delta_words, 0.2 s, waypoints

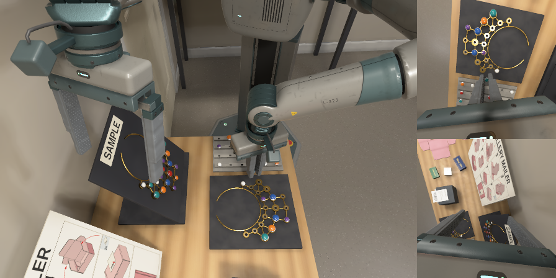R -160 344 237, -10 97 -23, -92 0 40, 128. L 95 656 394, 0 100 0, -95 0 -31, 12. Base. Camera 697, -4 79 62, 100 5 0

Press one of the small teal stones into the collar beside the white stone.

R down 1 near 1 tipaway 0 L left 6 down 7 near 35 tipaway 0 close 12 B500500500
